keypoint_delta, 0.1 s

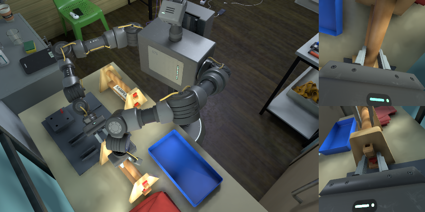R -251 985 464, 60 45 -66, -74 0 -67, 28. L -152 961 356, 0 100 0, -74 0 -68, 32. Base. Camera 1880, 0 83 56, 100 0 0

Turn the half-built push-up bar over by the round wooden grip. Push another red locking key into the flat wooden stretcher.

R491516498509466490509466490 L500500500507499507493500494 B500500500
